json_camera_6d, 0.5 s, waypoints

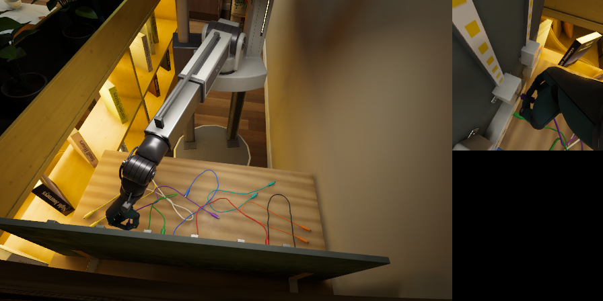R -308 247 708, 18 87 45, -98 10 19, 0, tips 18 36 106, 19 56 104, 7 33 70, -8 29 64, -17 31 57. Base. Camera 899, 9 -58 -81
{"arm": {"position": [-0.308, 0.247, 0.708], "rotation": [-0.121, 0.473, -0.873, -0.976, 0.104, 0.192], "gripper": 0.000, "thumb": [0.018, 0.036, 0.106], "index": [0.019, 0.056, 0.104], "middle": [0.007, 0.033, 0.070], "ring": [-0.008, 0.029, 0.064], "little": [-0.017, 0.031, 0.057]}, "base": [0.000, 0.000, 0.000]}

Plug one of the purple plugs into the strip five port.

{"arm": {"position": [-0.307, 0.259, 0.700], "rotation": [-0.119, 0.472, -0.873, -0.976, 0.106, 0.190], "gripper": 0.000, "thumb": [0.022, 0.061, 0.084], "index": [0.026, 0.031, 0.079], "middle": [0.007, 0.033, 0.070], "ring": [-0.008, 0.029, 0.063], "little": [-0.017, 0.031, 0.057]}, "base": [0.000, 0.000, 0.000]}
